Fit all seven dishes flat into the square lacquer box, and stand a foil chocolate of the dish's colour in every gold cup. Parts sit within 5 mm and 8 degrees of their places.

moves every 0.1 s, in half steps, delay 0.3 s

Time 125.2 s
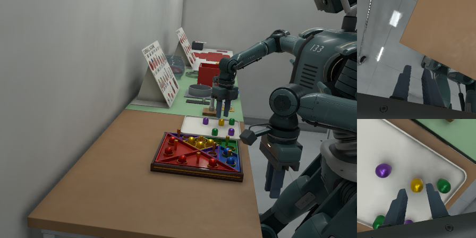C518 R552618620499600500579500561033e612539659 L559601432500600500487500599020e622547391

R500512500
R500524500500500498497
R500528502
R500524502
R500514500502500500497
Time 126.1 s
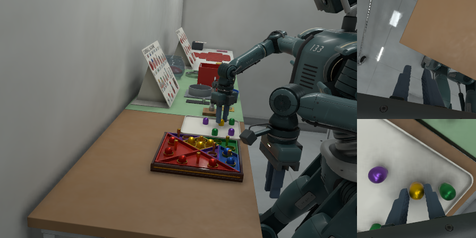C518 R552624620500600501579499561027e609540658 L559601432500600500487500599020e622547391

hold
R500494500
R499462496
R494428487
R485426464e486476497
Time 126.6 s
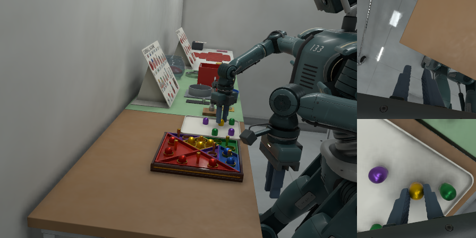C518 R552624620500600501579499561024e610540658 L559601432500600500487500599020e622547391

R476442438e447472488
R467466420e424474481
R464484411e410480470
R463496409e406484461
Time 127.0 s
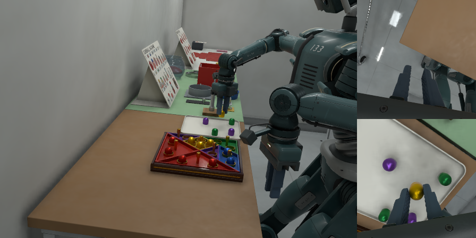C518 R549611614499600501579500561024e606536657 L559601432500600500487500599020e622547391

R463500407e405486453
R463500407e409490445
R463500409e416496441
R463502409e423496436
